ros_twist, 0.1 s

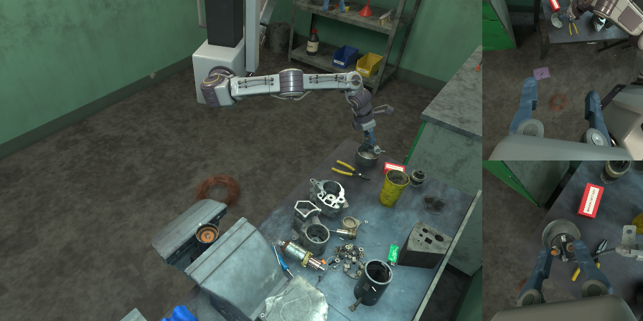R 593 -85 118, 41 9 -91, 43 -90 11, 31. L 364 231 452, 21 -50 -84, -73 -65 21, 72. Base. Camera 446 -1150 919, -23 68 -69, 95 31 -1

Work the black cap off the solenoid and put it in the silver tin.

right_twist: {linear: {x: 0.017, y: 0.005, z: -0.119}, angular: {x: 0.00, y: 0.00, z: 0.00}}
right_gripper: {position: 0.000}
left_twist: {linear: {x: 0.000, y: 0.000, z: 0.000}, angular: {x: 0.00, y: 0.00, z: 0.00}}
left_gripper: {position: 0.072}
cmd_vel: {linear: {x: 0.000, y: 0.000}, angular: {z: 0.00}}
